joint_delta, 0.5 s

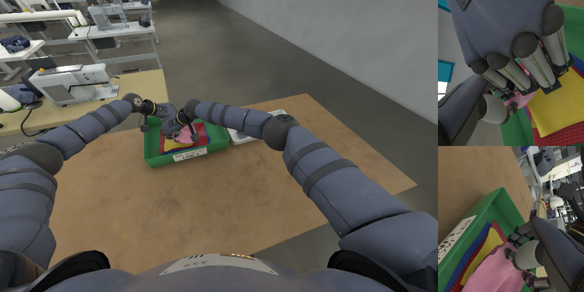R joints 77 -7 -94 51 102 -40 -66, 590 212 100, 38 13 -92, -28 96 2, 0, tips 16 44 122, 21 59 125, 4 57 125, -12 54 122, -27 55 109. L joints 68 43 -76 68 98 -43 -68, 688 240 99, 39 9 -92, -27 96 -2, 0, tips 16 -44 122, 21 -58 125, 5 -60 125, -13 -55 122, -27 -57 109. Torso joints 714. Base. Head 0 52. Camera 125 0 619, 61 0 -79, 0 -100 0

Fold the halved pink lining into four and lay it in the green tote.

R467458482468461553506500t501512495i499489496m500497499r500499500l500500500 L456536507514513546443499t501490496i499509497m500503498r500500500l500500500 B500500500
